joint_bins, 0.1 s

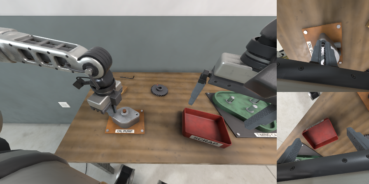R joints 120 40 -92 124 -61 92 -81, 308 -115 1017, 0 1 -100, 26 97 1, 110. L joints 111 58 -110 139 -84 81 163, 291 192 890, 0 0 -100, 100 -9 0, 8. Torso joints 332. Base. Head 19 44. Camera 118 26 1209, 68 23 -70, 32 -95 0

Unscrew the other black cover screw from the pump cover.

128 128 128 128 128 128 128 255 128 128 128 128 128 128 84 54 128 128 128 128 128 128
